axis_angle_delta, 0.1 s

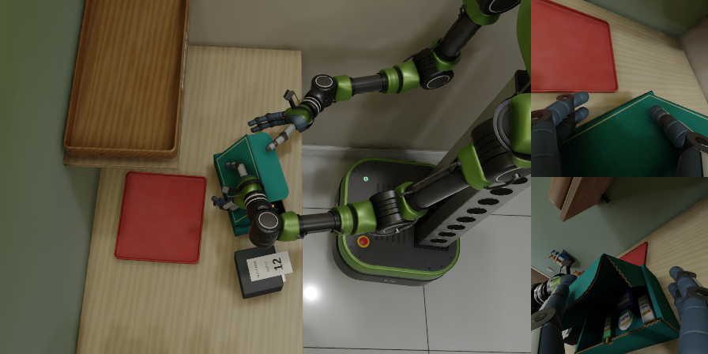R 599 79 995, 83 54 -15, 34 -70 -63, 126, tips 0 -77 145, 12 73 147, -12 73 147. L 690 215 947, 61 -40 -68, -17 -91 38, 80, tips 0 49 145, 12 -48 146, -12 -48 147. Base. Camera 605 783 2468, -2 -37 -93, -99 -10 6

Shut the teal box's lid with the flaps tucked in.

right position: -1.3 -0.2 1.4; rotation: -0.97 0.24 0.03 16.3; thumb: 0.0 -0.1 0.0; index: 0.0 0.1 0.0; middle: 0.0 0.1 0.0
left position: -0.4 0.0 -0.5; rotation: 0.45 0.77 -0.45 0.2; gripper: 8.0; thumb: 0.0 -0.1 0.0; index: 0.0 -0.1 0.0; middle: 0.0 0.0 -0.1
base: 0.0 0.0 0.0
